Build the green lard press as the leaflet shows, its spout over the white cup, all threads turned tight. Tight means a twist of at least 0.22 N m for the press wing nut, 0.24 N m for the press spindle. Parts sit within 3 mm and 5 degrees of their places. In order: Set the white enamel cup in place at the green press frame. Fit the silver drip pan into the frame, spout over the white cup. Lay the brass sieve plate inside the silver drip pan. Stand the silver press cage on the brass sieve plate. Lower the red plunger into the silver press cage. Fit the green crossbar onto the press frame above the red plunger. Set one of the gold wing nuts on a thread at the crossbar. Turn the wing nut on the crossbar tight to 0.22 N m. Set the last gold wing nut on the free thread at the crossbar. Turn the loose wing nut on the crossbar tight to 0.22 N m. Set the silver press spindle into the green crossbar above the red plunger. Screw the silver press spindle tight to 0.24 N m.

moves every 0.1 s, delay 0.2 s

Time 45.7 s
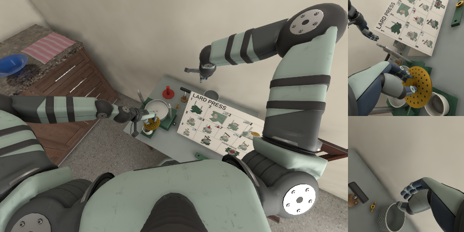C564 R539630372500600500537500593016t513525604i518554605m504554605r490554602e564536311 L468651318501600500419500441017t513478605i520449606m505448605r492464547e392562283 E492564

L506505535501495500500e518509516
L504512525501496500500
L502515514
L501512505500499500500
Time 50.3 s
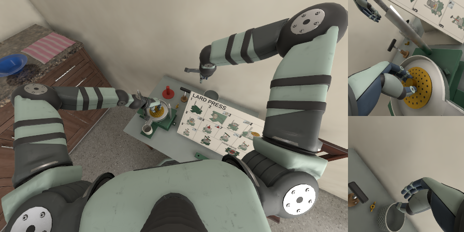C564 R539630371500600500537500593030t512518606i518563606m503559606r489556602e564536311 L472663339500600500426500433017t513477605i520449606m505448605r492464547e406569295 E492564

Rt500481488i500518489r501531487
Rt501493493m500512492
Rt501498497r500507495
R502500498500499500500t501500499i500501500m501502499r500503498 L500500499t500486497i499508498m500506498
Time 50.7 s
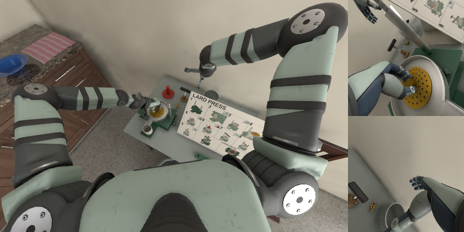C564 R539630371500600500537500593081t512471592i518606593m503606594r490604593e564536311 L472663339500600500426499433017t513477605i520449606m505448605r492464547e406569295 E492564

R508501497500494500500 Lt500495499i500503499m500502499
R515502496500488500500i500499501 Lt500501500i500499500m500499500
R521505495500481500500
R524508494500474501500 L500498499t500501500i499499500m500499500
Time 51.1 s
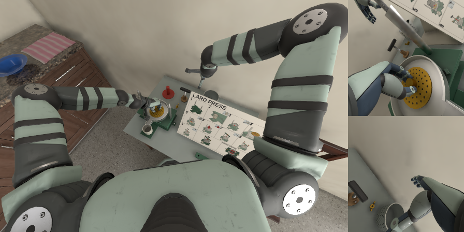C564 R540630371500600500536500593081t513470589i518610590m503611591r489610589e566536310 L472663339500600500426500433017t512478605i520449606m505448605r492464547e406569295 E492564

R524510494500470501500 L500489499i500499500m500499500
R522512494500469500500 L499479498t500503500i500497500m500497500
R519514495500469500500 L491474493t500506500i500492500m500493500r500501502e487486490
R517518496500470500500 L480475486i500491500m500492500r500502505
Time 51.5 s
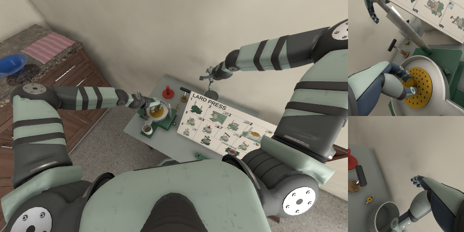C564 R549633370500600500505500600081t513470589i518609591m504610591r490610588e584538304 L472662339500600500426499433021t512480605i520447606m505446605r492464547e406568295 E492564

R515525496501473500500e518525499 L467480478t500503500r500502506
R514532496501478500500e511528504 L456485471r500501505
R510534496500487499500e503526508 L451490470t500499500r500500504
R506533497e498523510 L449494473
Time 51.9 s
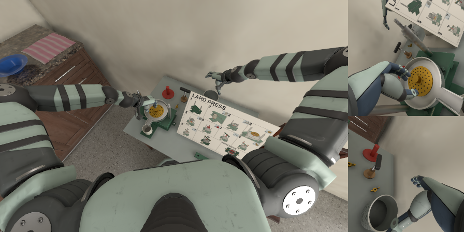C564 R558643368499600500457500590081t513470589i518609591m504610591r490610588e595546300 L464651334499600500426500433034t512485605i520438606m505438605r492466551e396562287 E492564

R502525499 L452496484
R500517499 L456495499
R500509499 L462495518
L466495532500500500500
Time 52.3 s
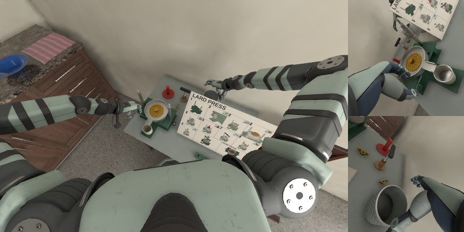C564 R561656367500600499446501584081t513470589i518609591m504610592r490610588e596556304 L443648324500600500426500433034t512484605i520437606m505438605r492466555e381561268 E492564

R501501500 L472495542
L477495546
L482495542500500500500e515504525
L485496534e514506522
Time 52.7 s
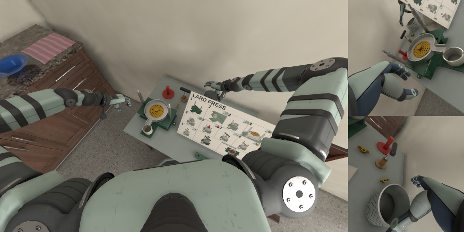C564 R561659368500600499447501585081t513470589i518609591m504610592r490610588e596558305 L428646337500600500426500433034t512484605i520437606m505438605r492466555e382560269 E492564

L488497525
L492497518
L496498509
hold
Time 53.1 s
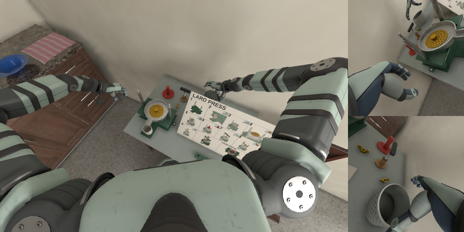C564 R561659367500600499447501585081t513470589i518609591m504610592r490610588e596558304 L421645352500600500426500433034t512484605i520437606m505438605r492466555e388561277 E492564

hold
hold
hold
hold
R500504499501500501500t500503503i500496503m500496503r500496503
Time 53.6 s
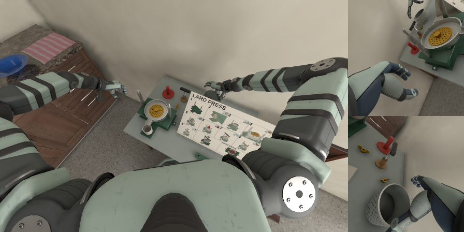C564 R561659367500600499447501585081t513470589i518609591m504610592r490610588e596558304 L420645355500600500426500433034t512484605i520437606m505438605r492466555e389561279 E492564

R500510499t500504504i500495504m500495504r500494504
R501515499i500495504m500495504r500495504
R500517500t500503503i500495504m500495504r500495504
R499515500i500495504m500495504r500496503
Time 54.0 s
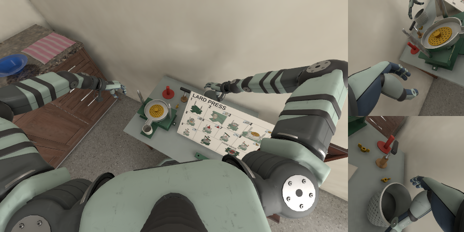C564 R561662367499600500447500585081t513472592i518605594m504606594r490606591e596559305 L420645355500600500426500433034t512484605i520437606m505438605r492466555e389561279 E492564

R499511499i500495504m500495504r500495504
R500506498t500502502i500494504m500495504r500495503
R500502498t500503502i500493504m500494503r500495503
R501500499t500504503i500493504m500494503r500495503
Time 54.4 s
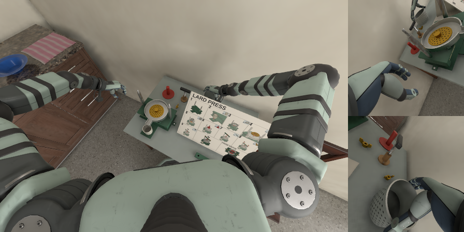C564 R561668367499600500447500585081t513475595i518600598m504601599r490602595e594564307 L420645355500600500426500433034t512484605i520437606m505438605r492466555e389561279 E492564

Rt500499499i500498501m500494503r500496503
Ri500499500m500495503r500496503
Rt499505502i500493503m500499500r500495503
Rt499510505i500492503r500494502
